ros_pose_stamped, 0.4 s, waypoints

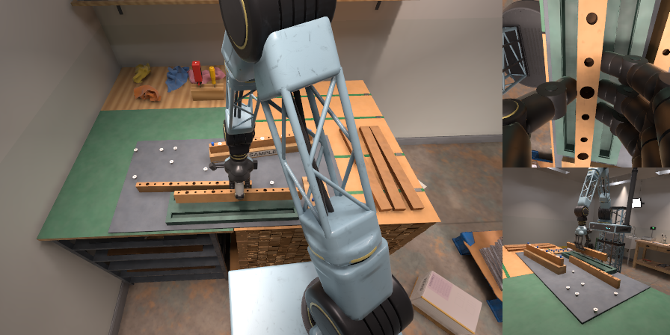R 512 185 134, -16 3 -99, 99 -6 -16, 15, tips 0 -19 175, 30 19 178, 0 19 178, -30 19 178. Camera 14 195 939, 60 -7 -80, -11 -99 0
pose: {position: {x: 0.5122, y: 0.1849, z: 0.1344}, orientation: {x: -0.727, y: -0.681, z: 0.048, w: 0.066}}
gripper: {position: 0.0150}
thumb: {thumb_x: 0.0000, thumb_y: -0.0193, thumb_z: 0.1747}
index: {index_x: 0.0303, index_y: 0.0190, index_z: 0.1778}
middle: {middle_x: 0.0000, middle_y: 0.0190, middle_z: 0.1777}
ring: {ring_x: -0.0303, ring_y: 0.0190, ring_z: 0.1777}

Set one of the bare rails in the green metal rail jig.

pose: {position: {x: 0.4770, y: 0.2199, z: 0.1093}, orientation: {x: -0.725, y: -0.681, z: 0.058, w: 0.084}}
gripper: {position: 0.0003}
thumb: {thumb_x: 0.0000, thumb_y: 0.0088, thumb_z: 0.1603}
index: {index_x: 0.0303, index_y: 0.0030, index_z: 0.1718}
middle: {middle_x: 0.0000, middle_y: 0.0030, middle_z: 0.1718}
ring: {ring_x: -0.0303, ring_y: 0.0035, ring_z: 0.1721}
